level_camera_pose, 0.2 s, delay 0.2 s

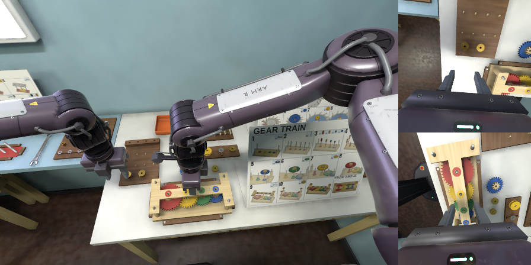R -20 543 258, 1 100 0, -4 0 100, 46. L -266 542 287, 0 100 0, 99 0 10, 46. Base. Head -6 49. Camera 666, 0 75 66, 100 0 0
R495636315501600500496500600046 L433636322500600500599500510046 B500500500 E500500

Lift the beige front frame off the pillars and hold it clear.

R493646313500600500490500599046
